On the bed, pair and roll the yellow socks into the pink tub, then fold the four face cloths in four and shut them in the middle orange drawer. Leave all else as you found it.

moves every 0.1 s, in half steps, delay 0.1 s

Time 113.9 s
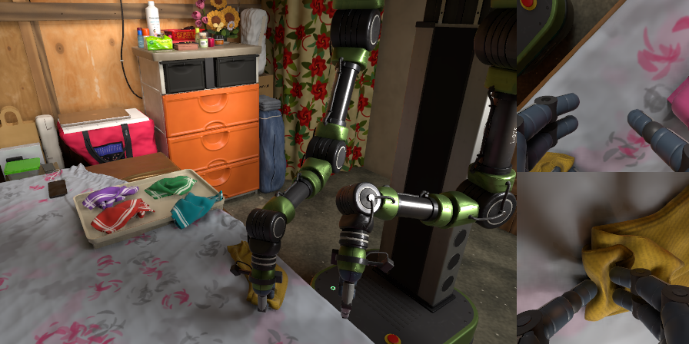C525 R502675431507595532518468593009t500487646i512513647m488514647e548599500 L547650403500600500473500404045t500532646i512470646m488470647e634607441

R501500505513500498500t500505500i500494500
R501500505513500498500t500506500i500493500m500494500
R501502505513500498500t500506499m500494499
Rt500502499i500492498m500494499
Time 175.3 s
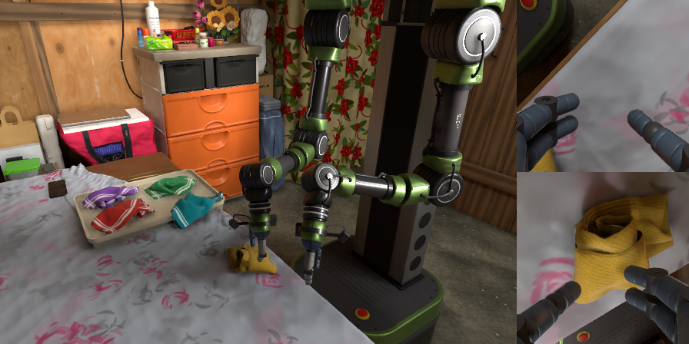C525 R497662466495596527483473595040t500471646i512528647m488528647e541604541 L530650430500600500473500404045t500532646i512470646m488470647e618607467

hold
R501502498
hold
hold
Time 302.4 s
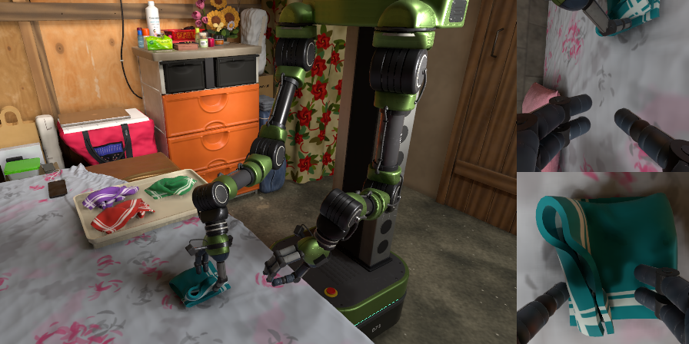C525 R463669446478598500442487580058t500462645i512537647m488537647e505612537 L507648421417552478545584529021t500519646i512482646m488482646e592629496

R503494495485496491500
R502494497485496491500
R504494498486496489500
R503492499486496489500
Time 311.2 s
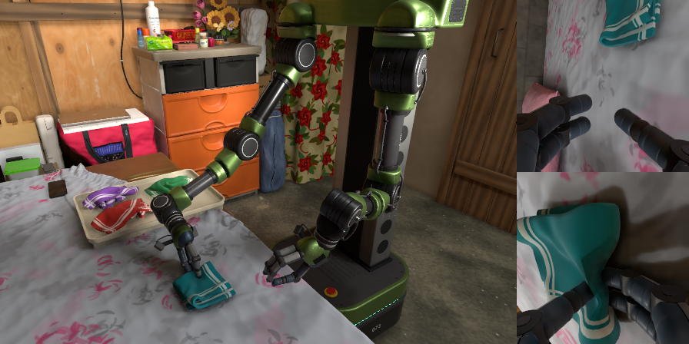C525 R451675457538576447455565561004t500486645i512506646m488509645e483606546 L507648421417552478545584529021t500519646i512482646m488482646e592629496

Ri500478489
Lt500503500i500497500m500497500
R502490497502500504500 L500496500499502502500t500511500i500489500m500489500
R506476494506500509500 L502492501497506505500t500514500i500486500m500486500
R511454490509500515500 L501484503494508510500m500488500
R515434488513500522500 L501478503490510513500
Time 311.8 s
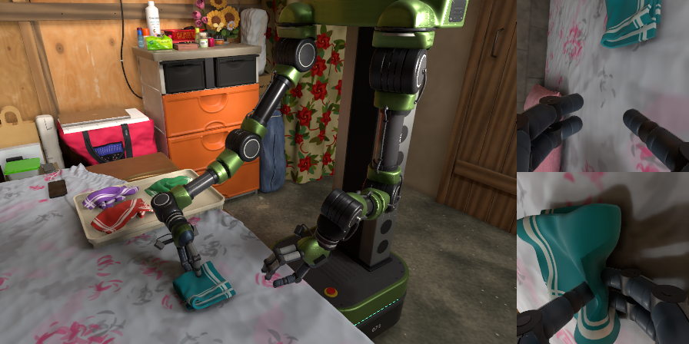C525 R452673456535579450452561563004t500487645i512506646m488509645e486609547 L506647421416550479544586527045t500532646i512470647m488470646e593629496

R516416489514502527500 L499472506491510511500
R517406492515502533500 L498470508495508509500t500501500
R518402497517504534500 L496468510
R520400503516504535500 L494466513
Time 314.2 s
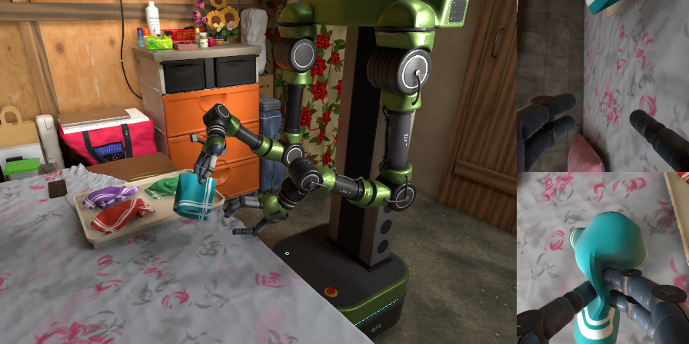C525 R450623513463578450448527581003t500488644i512507647m488509645e529629584 L477633463405529490529596507050t500534646i512467647m488467646e602628496

R497490594492510509500 L440500576496506507500
R498490592492510509500 L438500575496508507500
R499494591492508509500 L438498575496508507500
R500494589490508508500 L438498575498508508500
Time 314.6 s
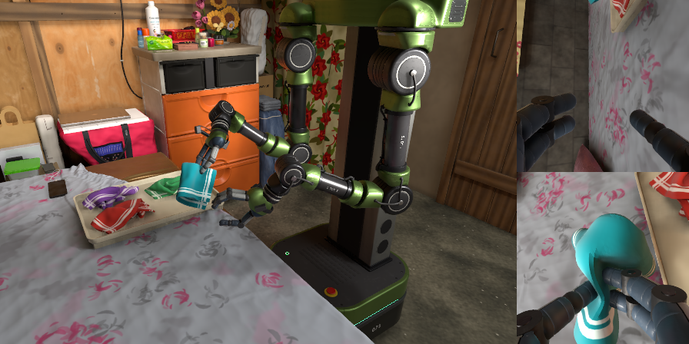C525 R449622528456573448450529582003t500488644i512507647m488509645e537629586 L467633475404526493525597504050t500534646i512467647m488467646e597629492

R500496584490508508500 L442500572496506507500
R501496578493508507500 L444500569496506507500
R500498566494506506500 L453500558497506505500
R501498552495504504500 L462498547
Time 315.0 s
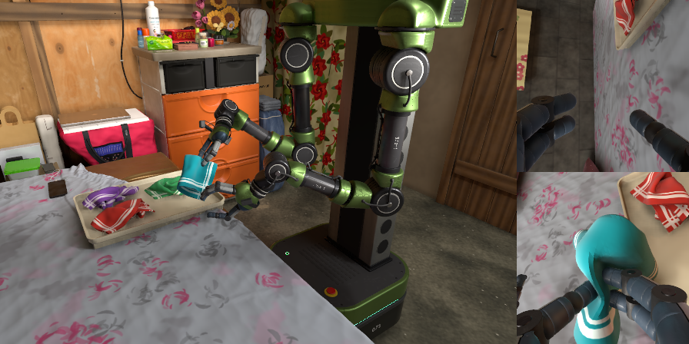C525 R448621541451569446452531582003t500488644i512507647m488509645e543628584 L457633486403522495522598501050t500534646i512467647m488467646e590629491

R501498533 L477498530
R500498519499502502500 L488498516499502502500
hold
hold
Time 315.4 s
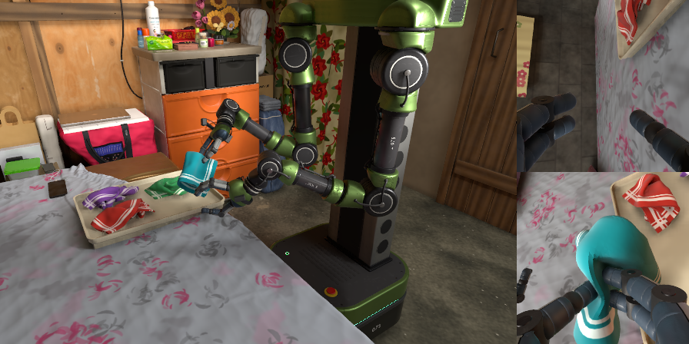C525 R448621546450568446453531582003t500488644i512507647m488509645e544628583 L454633490402521497521598500050t500534646i512467647m488467646e587629491

hold
hold
hold
R503498499
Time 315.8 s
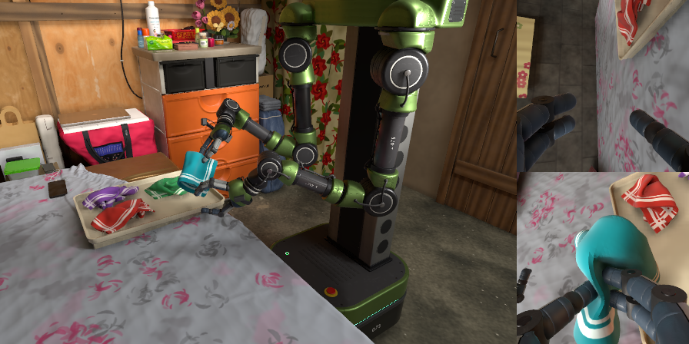C525 R448621546450568446453531582003t500488644i512507647m488509645e544628583 L454633490402521497521598500050t500534646i512467647m488467646e587629491

L501498498
hold
hold
L503500499
hold
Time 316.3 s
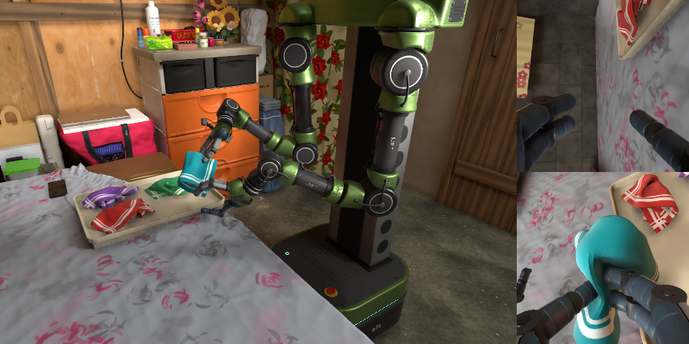C525 R448621546450568446453531582003t500488644i512507647m488509645e544628583 L454633490402521497521598500050t500534646i512467647m488467646e587629491

hold
hold
B500498498
B501494491
B501487481
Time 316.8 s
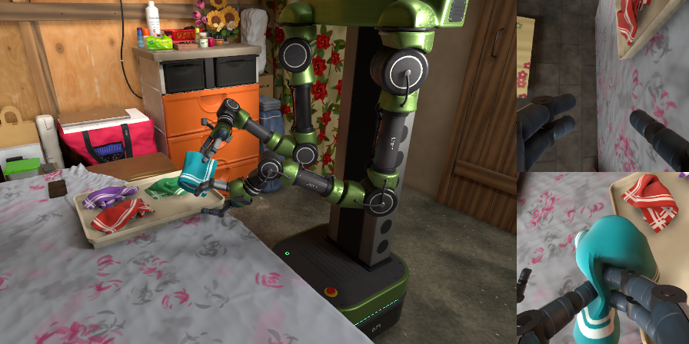C525 R448621546450568446453531583003t500488644i512507647m488509645e543628584 L454633491402521497521598500050t500534646i512467647m488467646e586629492

B501480471
B501474462
R501500503 B502468454
B502462446
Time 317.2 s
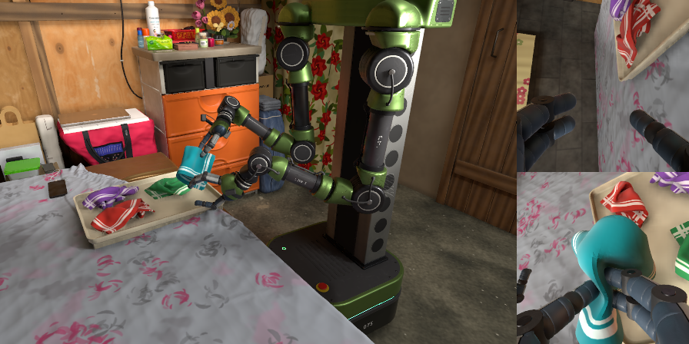C525 R443621566445568451461531587003t500488644i512507647m488509645e542628596 L444633510402521506521598498050t500534646i512467647m488467646e575629500

B501458438
B501454431
B501450427
B501447423
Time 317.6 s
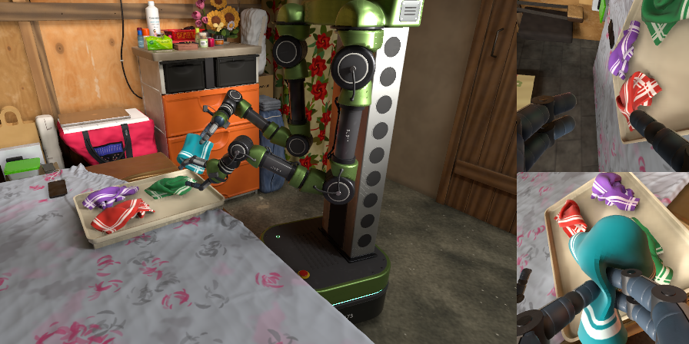C525 R439621606437568462478531592002t500489644i512508647m488510646e542628619 L429633551405521525520598494050t500534646i512467647m488467646e555629517

B501445419
B501443417
B501442416
B500443416
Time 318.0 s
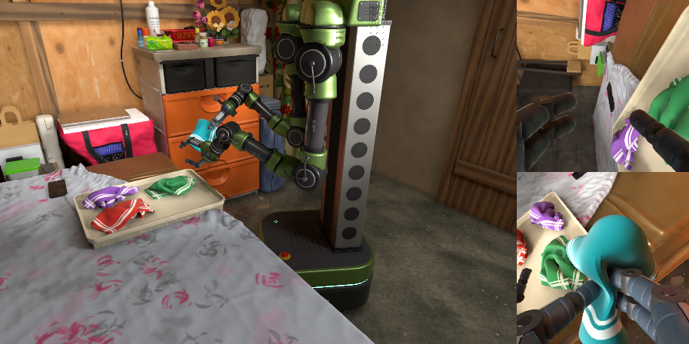C525 R444621657430568478500531595002t500490643i512508647m488510646e547628645 L422633606414521546518598490050t500534646i512467647m488467646e536629544

B500444418
B501446421
B501449425
B501452429
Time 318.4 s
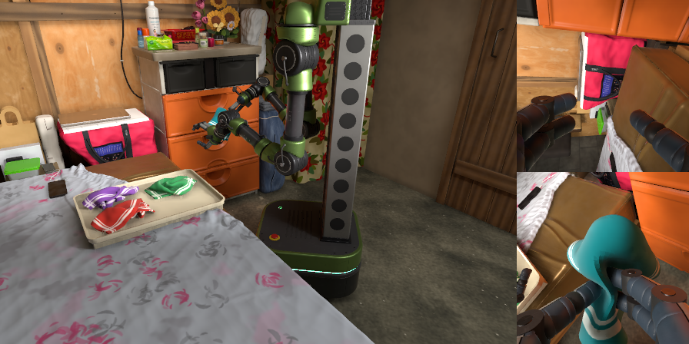C525 R462621706426568495523531592002t500490643i512508648m488510646e559628669 L428633661427521565515598485050t500534646i512467647m488467646e525629573

B501456435
B501460442
B501465449
B502471458
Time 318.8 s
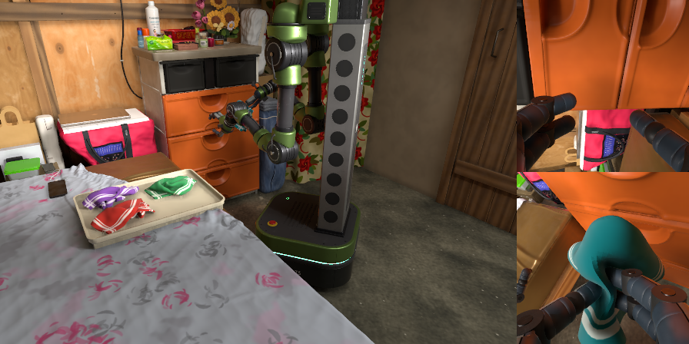C525 R484621740427568509539531586002t500490643i512508648m488510646e572628685 L442633702440521578512598483050t500534646i512467647m488467646e521629597

B502478467
B501484476
B501490485
hold
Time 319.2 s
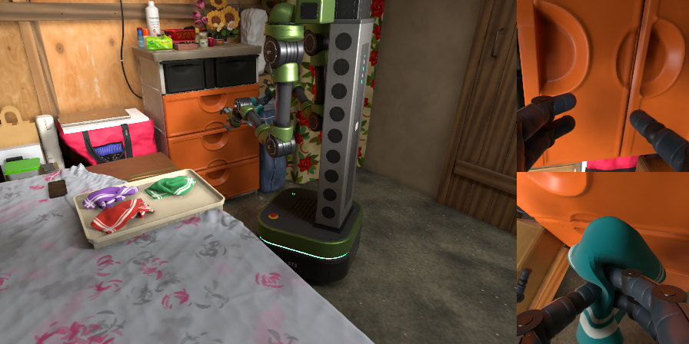C525 R497621755428568516547531582001t500491643i512508648m488511646e578628691 L452633721448521583511598482050t500534646i512467647m488467646e520629607

hold
L499498498
hold
hold
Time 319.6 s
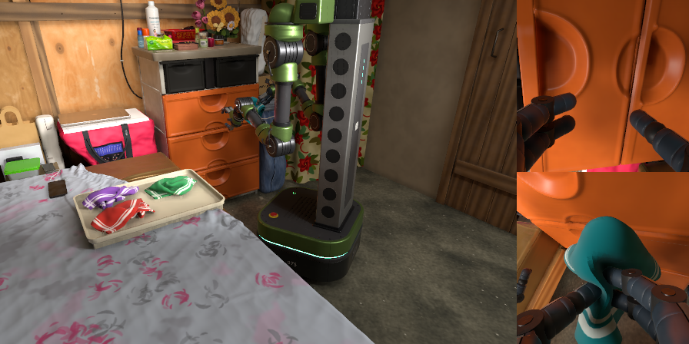C525 R497621755428568516548531582001t500491643i512508648m488511646e578628691 L452633722448521583511598482050t500534646i512467647m488467646e520629607

hold
hold
hold
hold
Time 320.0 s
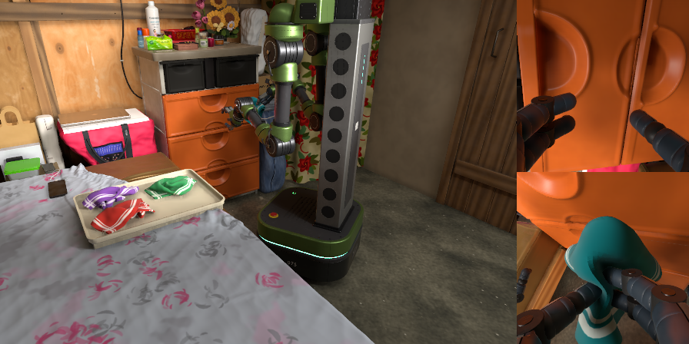C525 R497621755428568516548531582001t500491643i512508648m488511646e578628691 L452633722448521583511598482050t500534646i512467647m488467646e520629607

hold
hold
hold
hold
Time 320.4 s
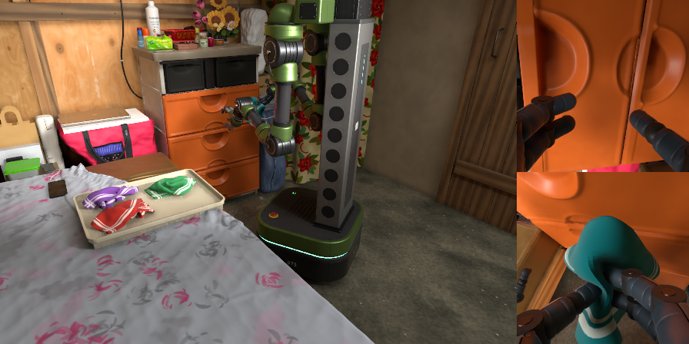C525 R497621755428568516548531582001t500491643i512508648m488511646e578628691 L452633722448521583511598482050t500534646i512467647m488467646e520629607

hold
hold
hold
hold
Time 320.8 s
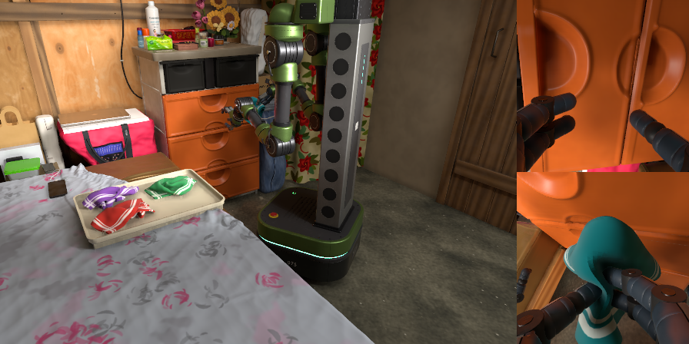C525 R497621755428568516548531582001t500491643i512508648m488511646e578628691 L452633722448521583511598482050t500534646i512467647m488467646e520629607

hold
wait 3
L501510502t500497500i500503500m500503500
L501522506504500503500t500495499
L499540514506500503500t500498500
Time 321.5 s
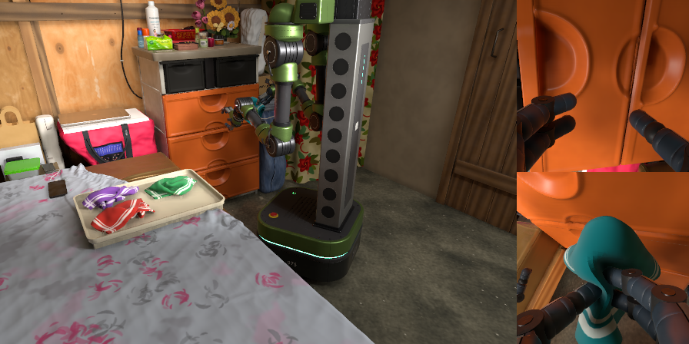C525 R497621755428568516548531582001t500491643i512508648m488511646e578628691 L452634722448521583510598482046t500532645i512469647m488469646e520629607

L497552520507500505500t500494499i500504499m500504499
L494562526509500504500t500501500i500501500m500501500
L492566532509500504500
L490568535510500506500i500499501
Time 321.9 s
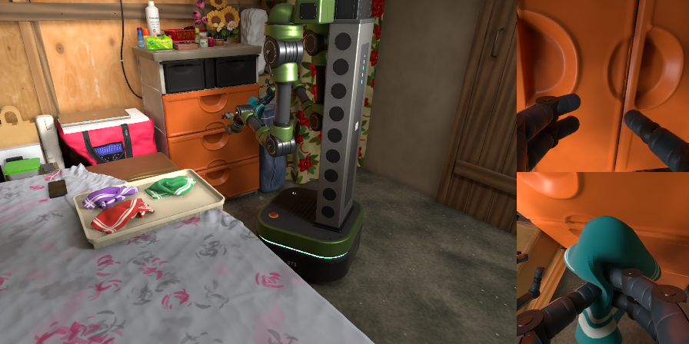C525 R497621755428568516548531582001t500491643i512508648m488511646e578628691 L451643727448515584508599487042t500530645i512471646m488471646e520629607

L489566538510500506500
L486564542510500506500
L484562545510500506500
L479558550510500506500
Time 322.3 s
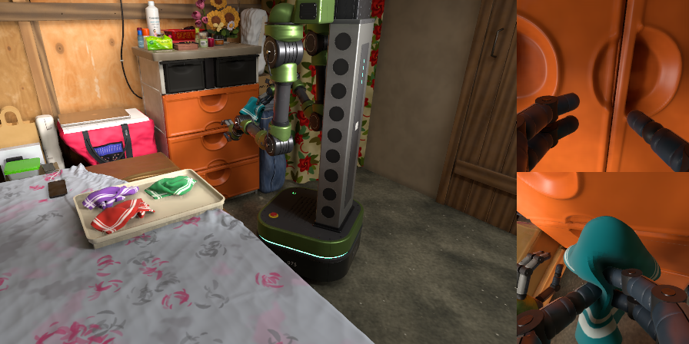C525 R497621755428568516548531582001t500491643i512508648m488511646e578628691 L448654733447509584504600492044t500531645i512470647m488470646e518629612

L477552554510500506500
L477546554509500504500
L477540549507500505500
L480532543506500503500
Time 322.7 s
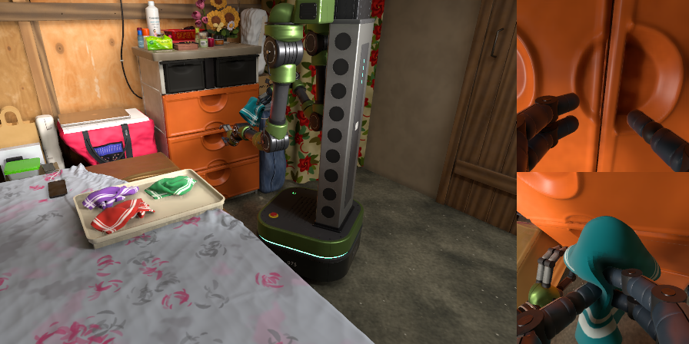C525 R497621755428568516548531582001t500491643i512508648m488511646e578628691 L444662742447502585501600498044t500531645i512470647m488470646e513628620

L482524535
L489512522503500501500
hold
hold
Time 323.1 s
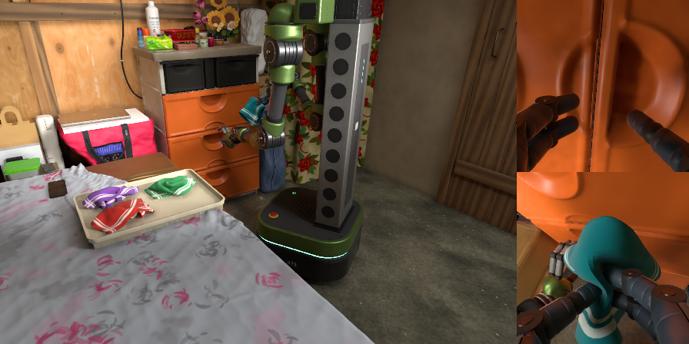C525 R497621755428568516548531582001t500491643i512508648m488511646e578628691 L442665747447500585500600500044t500531645i512470647m488470646e511627625

hold
hold
L496500505t500496500i500505499m500505500
L491500514
L484500525t500496500m500504500
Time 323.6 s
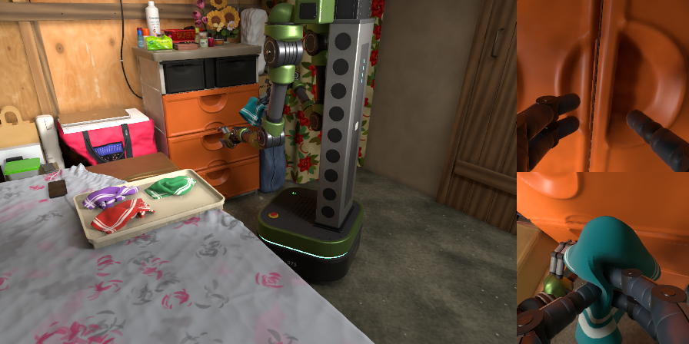C525 R497621755428568516548531582001t500491643i512508648m488511646e578628691 L441666747447500585500600500038t500529645i512473646m488473646e510626626

L480498534
L475498538t500492498i500506499m500506499
L476498540t500498500i500501500m500502500
L480498534t500494499i500505499m500505499
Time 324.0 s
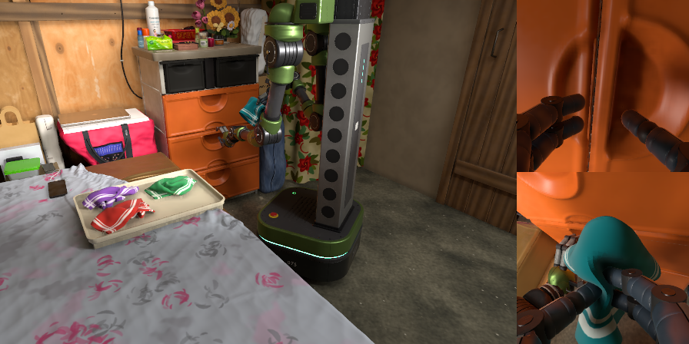C525 R497621755428568516548531582001t500491643i512508648m488511646e578628691 L438665753447500585500600500029t500523644i512477646m488478646e506624633

L485498526t500503502i500498501m500497501
L491498516t500503501
Li500497501
hold
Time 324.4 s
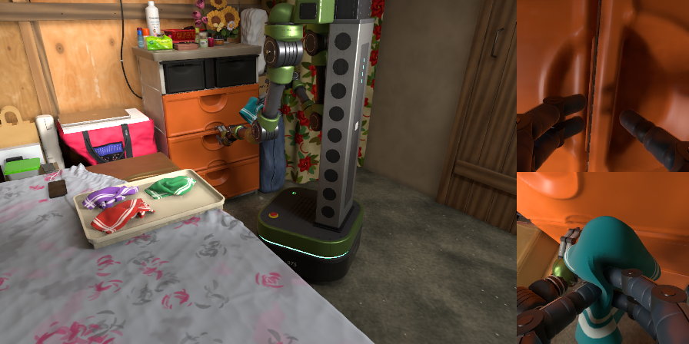C525 R497621755428568516548531582001t500491643i512508648m488511646e578628691 L435665757447500585500600500033t500526645i512476647m488476647e504622637

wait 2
L500498500
L499498503
L497498504
L497498506
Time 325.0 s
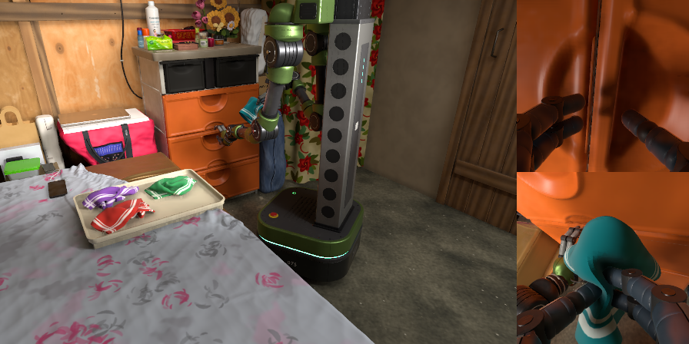C525 R497621755428568516548531582001t500491643i512508648m488511646e578628691 L435665757447500585500600500034t500526645i512476647m488475647e504622638

L497498506
L495498507
L495498507
L495498507
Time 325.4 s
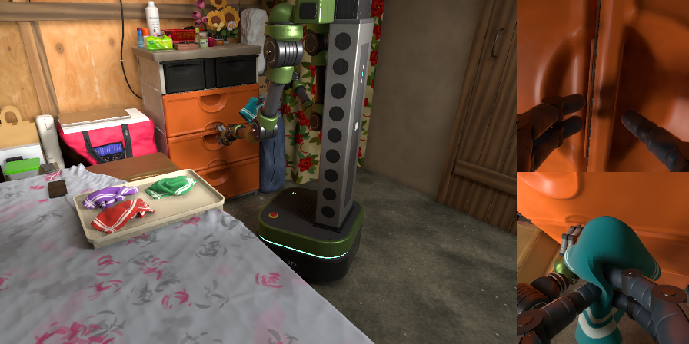C525 R497621755428568516548531582001t500491643i512508648m488511646e578628691 L434665759447500585500600500034t500526645i512476647m488475647e503621639

L496498505
L502498499
hold
hold
hold
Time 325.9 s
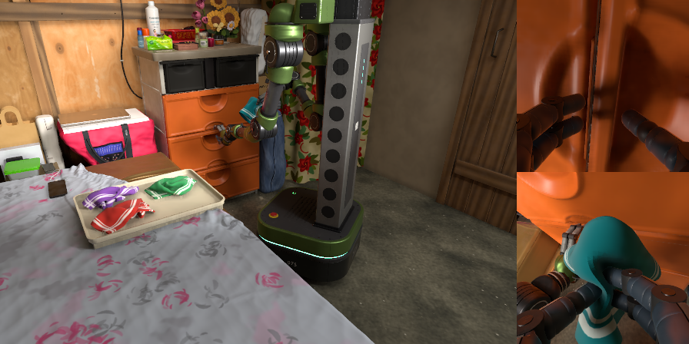C525 R497621755428568516548531582001t500491643i512508648m488511646e578628691 L434665759447500585500600500034t500526645i512476647m488475647e503621639

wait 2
L502504495505498504500
L505508488508498507500
L508512485511498508500
L509510484513500507500
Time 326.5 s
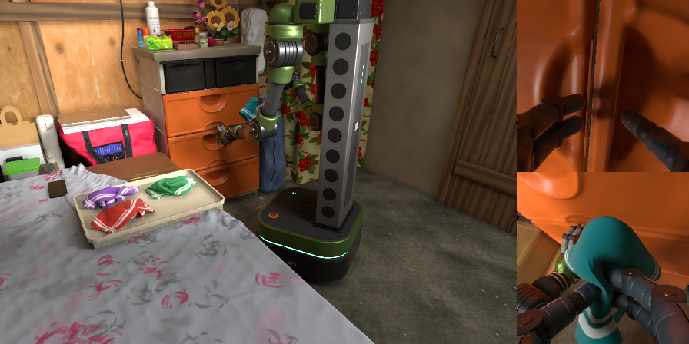C525 R497621755428568516548531582001t500491643i512508648m488511646e578628691 L435666758446497584498600502034t500526645i512476647m488475647e503622639

L507506487510500506500
hold
L503500496
hold
